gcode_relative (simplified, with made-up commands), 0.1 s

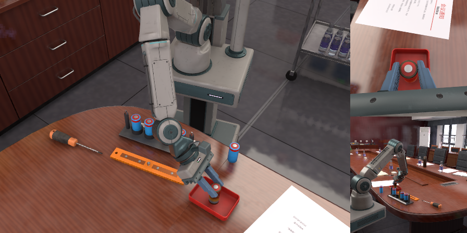R 599 243 828, 13 70 -70, 99 -17 1, 31. Camera 1170 320 1682, -67 -23 -71, -33 94 0

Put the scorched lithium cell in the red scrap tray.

G91 G1 X0.3 Y0.1 Z-0.7 A0.0 B0.2 C0.0 S20.6
